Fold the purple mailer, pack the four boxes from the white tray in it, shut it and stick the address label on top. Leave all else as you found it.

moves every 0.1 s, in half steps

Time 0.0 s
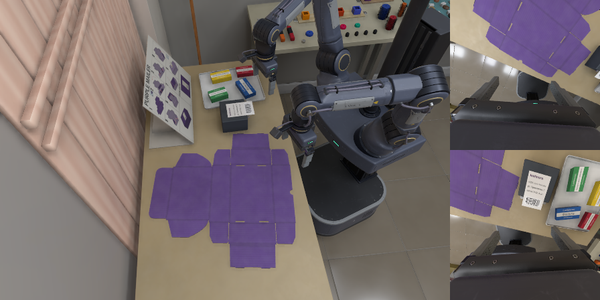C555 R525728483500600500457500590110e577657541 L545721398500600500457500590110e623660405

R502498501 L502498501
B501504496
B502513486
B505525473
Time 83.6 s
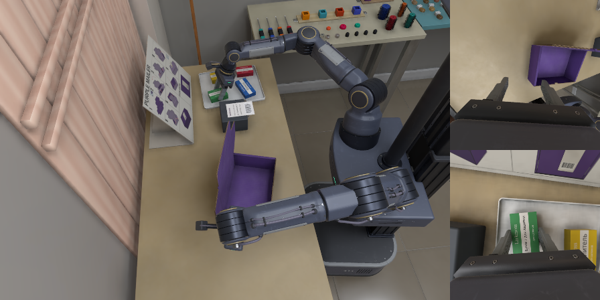C555 R477779521467594488467500594054e574721538 L499737340506594533515466593070e573678336

R502498500500500500495
hold
R502498500500500502495
hold
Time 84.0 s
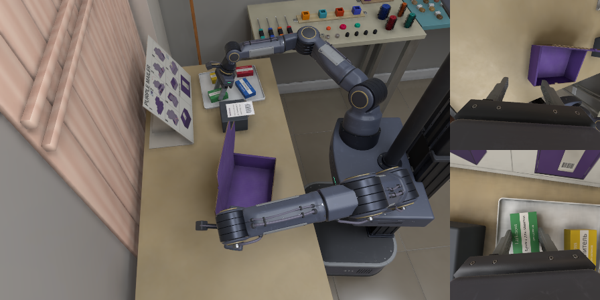C555 R477779521467594488467500594053e574721538 L499737340506594533515466593070e573678336

hold
R504456490502500500500
R510416478502502500500
R523408450502506500500
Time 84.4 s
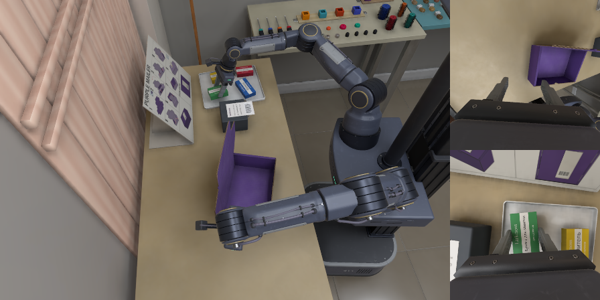C555 R478771519466594489468499595053e575716537 L499737340506594533515466593070e573678336

R535428427504510498500e510448488
R539442415504512498500
R541448411504512498500
R543450409504514498500
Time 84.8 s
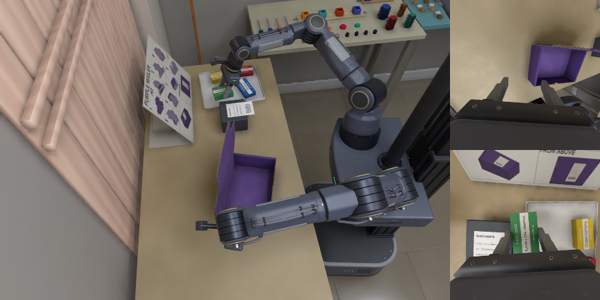C555 R485758502467594495476497597053e578704534 L499737340506594533515466593070e573678336

R545448409506514500500e498450470
R545452411506514500500
R547452409504516498500
R549454411504520498500
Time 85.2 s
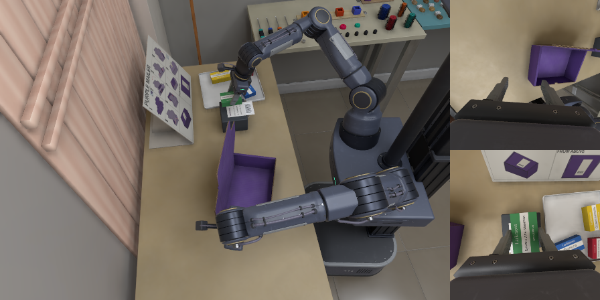C555 R494748483467594503487493599053e578693526 L499737340506594533515466593070e573678336

R553460415504522500500e493462458
R561468415502528502500e493466458
R563478415500530502500e489468454
R549492409498526502500e475480448
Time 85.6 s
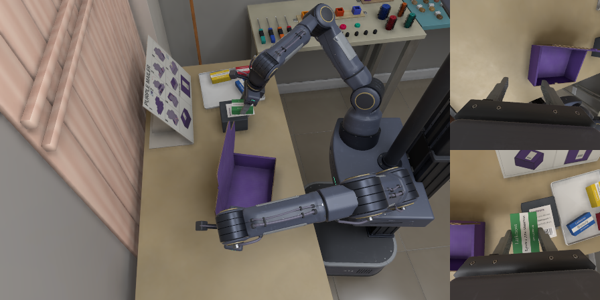C555 R506741464468594511506490599053e577684517 L499737340506594534515466593070e573678336

R532506399498518502500e459494443
R518516394496512502500e447506435
R510520392496508502500e445512431
R506522394496504502500e447518427
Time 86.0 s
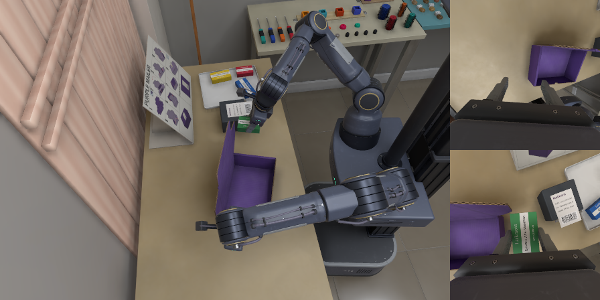C555 R511744445468594513516492598053e567684504 L499737340506594533515466593070e573678336

R502522394496502502500e449522423
R498522396494500502500e455524423
R498524394494500502500e459526417
R496524394e465528413
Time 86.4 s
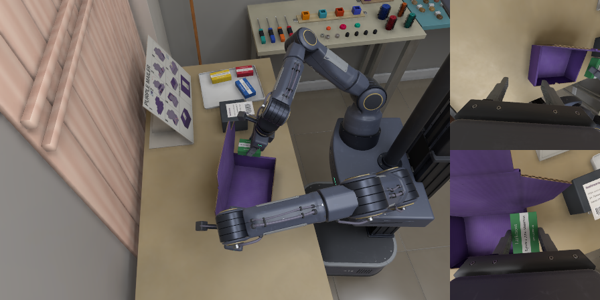C555 R510750419467594510518495598053e557689487 L499737340506594534515466593070e573678336

R496522396496498502500e471528412
R496524394494498502500e475530410
R496524396e483532408
R494524396496500504500e488534404
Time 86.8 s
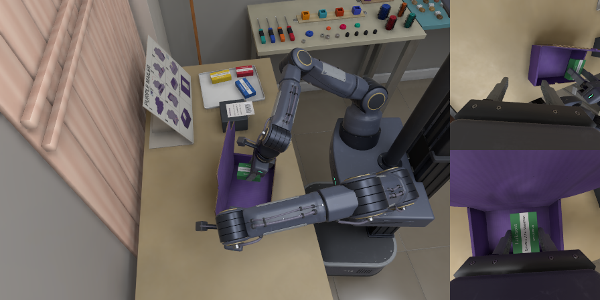C555 R509755397467594508517498598053e552695467 L499737339506594534515466593070e573678336

R496522402496500504500e495536408
R499512438496498502500e499522444
hold
hold
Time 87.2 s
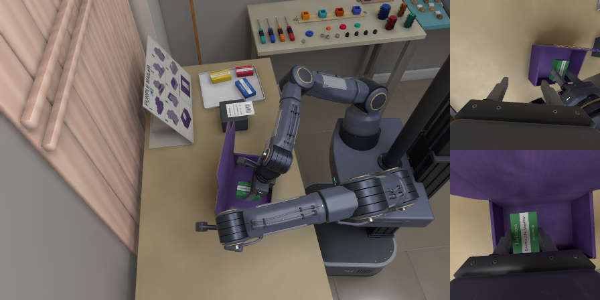C555 R508759383465594506517500599053e551700455 L499737339506594534515466593070e573678336

R502498504
hold
R502498502
hold
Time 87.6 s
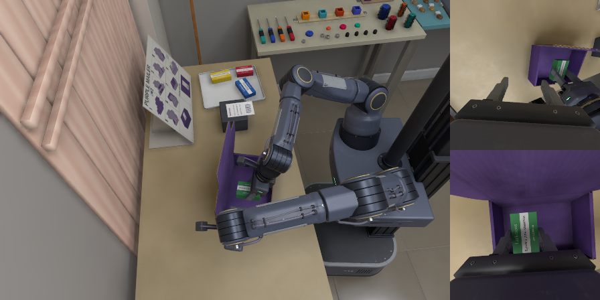C555 R508759383465594506517500599053e551700455 L499737339506594534515466593070e573678336

R500498506
hold
hold
hold
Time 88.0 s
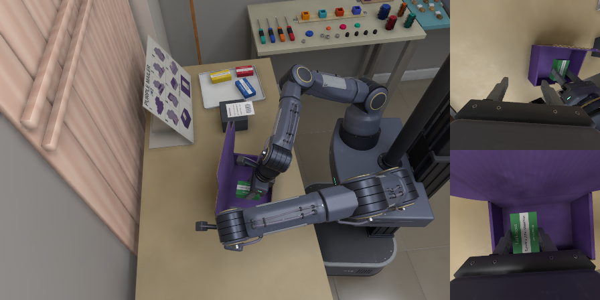C555 R508759384465594506517500599053e551700455 L499737339506594534515466593070e573678336

R502526502
R498554502
R496570504
R498566504
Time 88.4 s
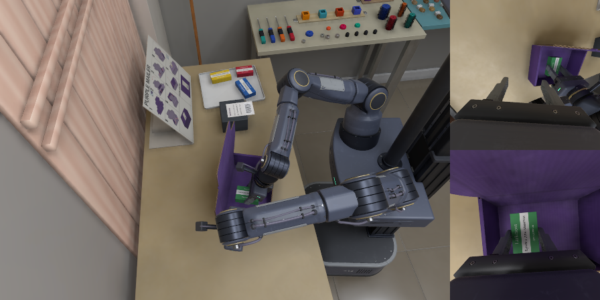C555 R507770384465594506517500599053e549703455 L499737339506594534515466593070e573678336

R500558502e486534498
R500546502
R500532502
R502520502
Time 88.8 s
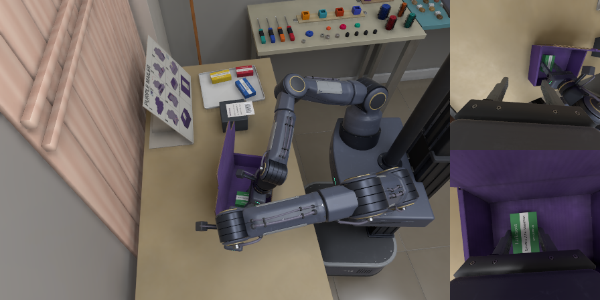C555 R507780384465594506517500599053e547709455 L499737339506594534515466593070e573677336

R502508502
hold
hold
R502498502
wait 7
R502498502500500500515
hold
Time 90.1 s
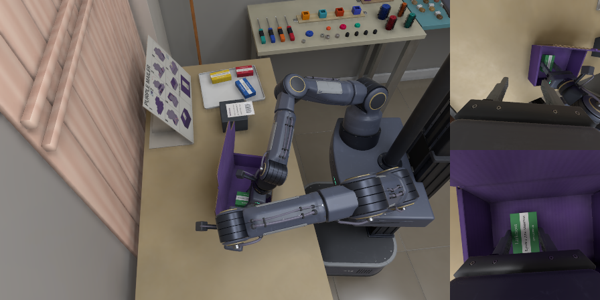C555 R507780384465594506517500599053e547709455 L499737339506594534515466593070e573677336

hold
hold
hold
hold
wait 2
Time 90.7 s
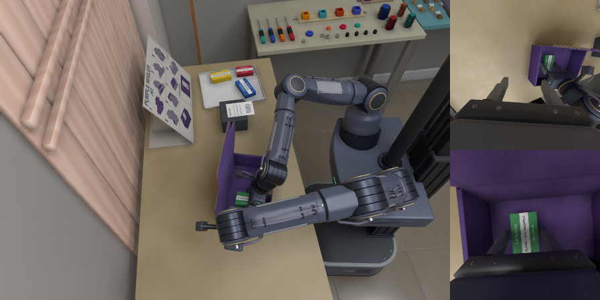C555 R507780384465594506517500599068e547709455 L499737339506594534515466593070e573677336

R502490502
R502454502
R502418504
R506406514e514460516
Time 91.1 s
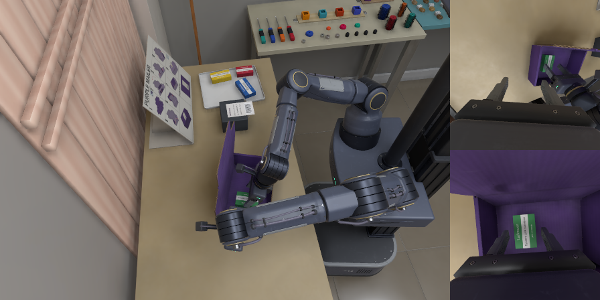C555 R507771384465594506517500599068e549704455 L499737339506594534515466593070e573677336

R510414530e513462532
R517450562e507466562
R521480592e505468590
R524498606e510474600
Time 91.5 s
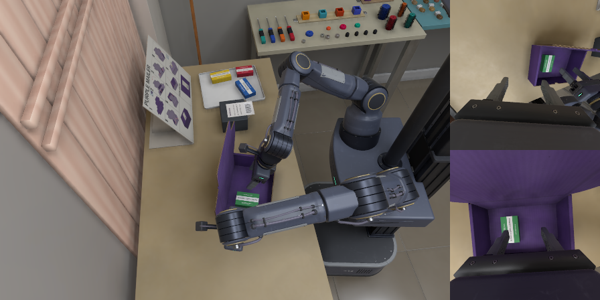C555 R510759399465594506516500599068e551696468 L499737340506594534515466593070e573677336

R526500608e518476602
R528500606e524478598
R528500606e530478596
R526500604e537478591
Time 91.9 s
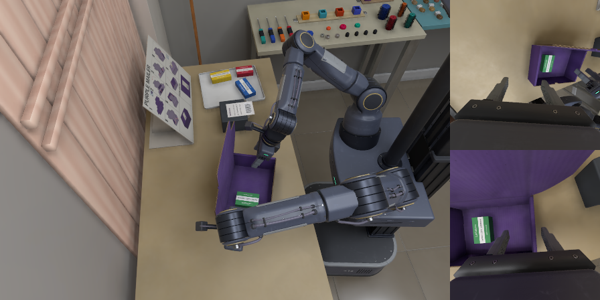C555 R516760421465593505516500599068e556691489 L499737339506594534515466593070e573678336

R526500606e545480589
R522498604e551482585
R518500604e555484581
R512500608e561486579
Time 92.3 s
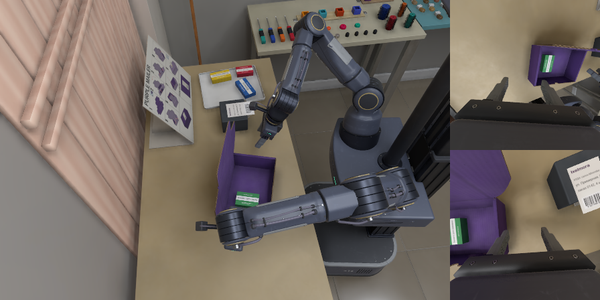C555 R520760443465594506516500599068e567687508 L499737340506594534515466593070e573678336

R508502606e563490571
R500502604500502500500e563494563
R496502604500504498500e563496557
R492502606498510496500e557498549
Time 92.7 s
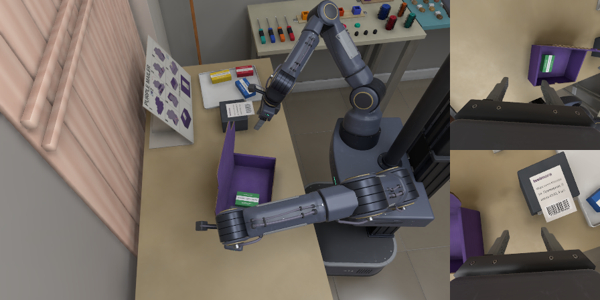C555 R519760466466594506519501598068e581685523 L499737340506594534515466593070e573678336

R490504606496518494500e551502541
R488506606494526492500e541506533
R488506606492534490500e532510529
R486506604492540488500e520514524
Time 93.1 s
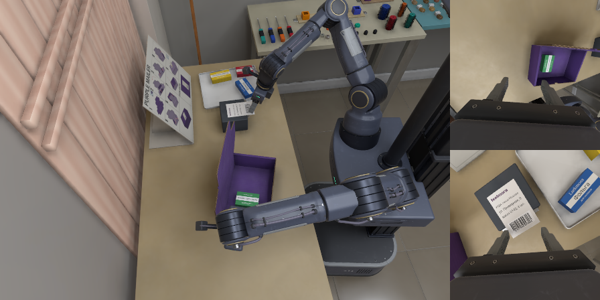C555 R516762488474596507539504592068e591686531 L499737340506594534515466593070e573678336

R486508604490546486500e508518520
R486508602490548486500e502522518
R484506606488550484500e496524516
R484508604488550484500e488528514
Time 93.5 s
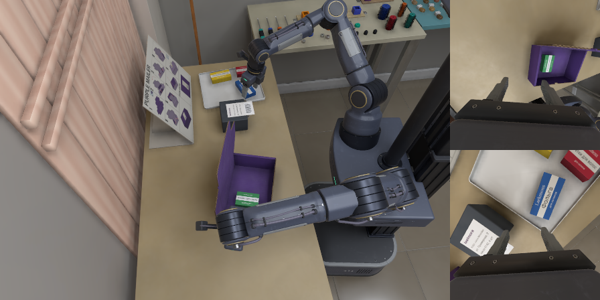C555 R513764511487599505569505572068e593690535 L499737340506594534515466593070e573678336

R484506602490550484500e482532514
R486508602490548484500e476536512
R486508594490544486500e474536508
R493504554494526492500
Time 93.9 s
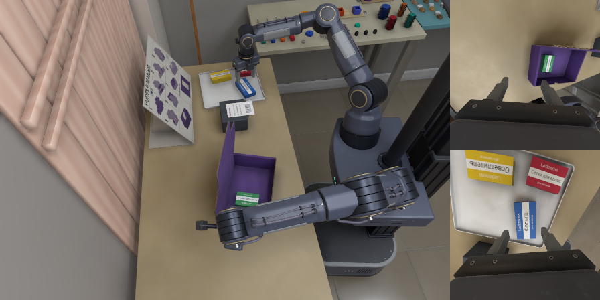C555 R509765531499600499589501545068e588697537 L499737340506594533515466593070e573677336

R498500516
R502496500
R502496500502500502500
R502498500
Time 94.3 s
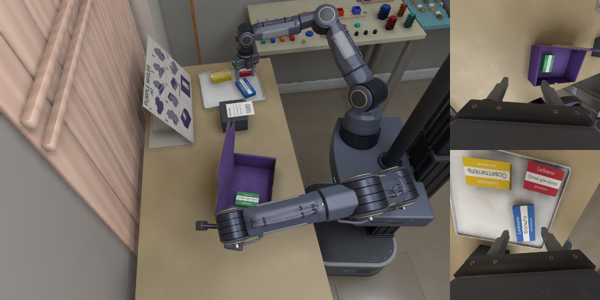C555 R509765532499600500590501544068e588698537 L499737340506594533515466593070e573677336

hold
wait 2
R502498496
hold
hold
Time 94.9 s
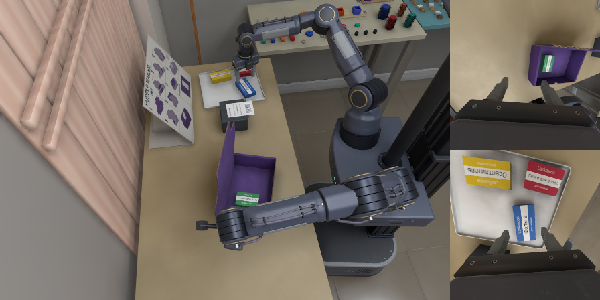C555 R509765531499600500590501544068e588697537 L499737340506594533515466593070e573677336

hold
R498538498
R496576498
R498578498e484540512
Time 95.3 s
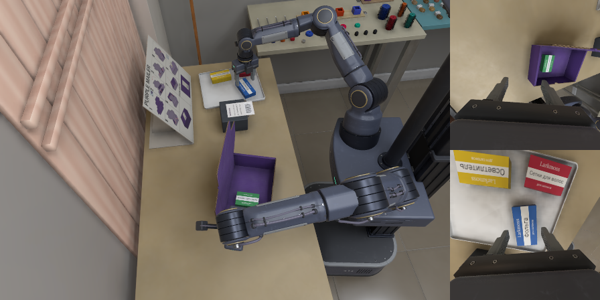C555 R509773531499600500590501544068e586701538 L499737340506594533515466593070e573677336

R500552500
R502524500
hold
hold
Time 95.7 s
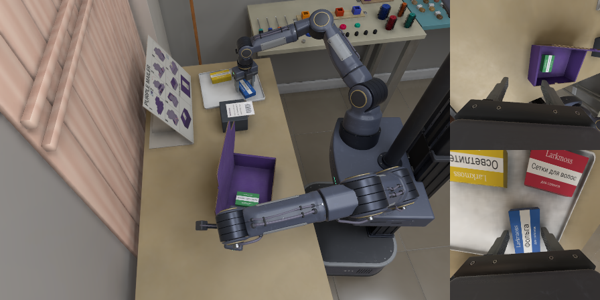C555 R509781531499600500590501544068e585704539 L499737340506594533515466593070e573677336

hold
R502498498500500500495
hold
hold
R500498500500500500495
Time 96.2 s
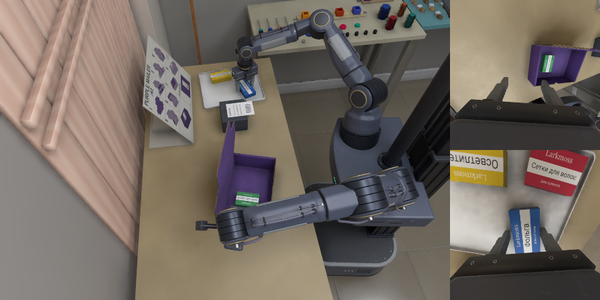C555 R509781531499600500590501544060e585704539 L499737340506594533515466593070e573677336

hold
R502498500500500500495
hold
R502498500500500500495
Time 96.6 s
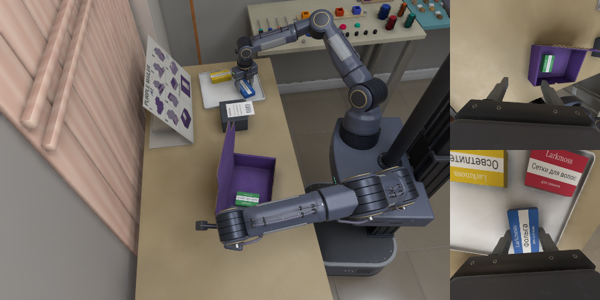C555 R508781531499600500590501544056e585704539 L499737340506594533515466593070e573677336

hold
R502498500500500502495
hold
hold
hold
